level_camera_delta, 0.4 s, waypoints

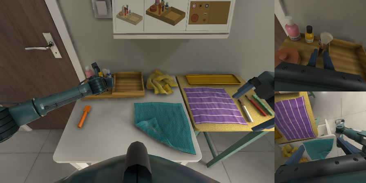R 354 332 238, -17 98 9, 0 9 -100, 110. L -176 468 542, -4 57 82, 100 0 5, 20. Base. Head 0 46. Camera 537, 0 72 70, 100 0 0

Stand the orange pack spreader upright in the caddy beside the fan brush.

R500500500 L494463438481501501527 E500500
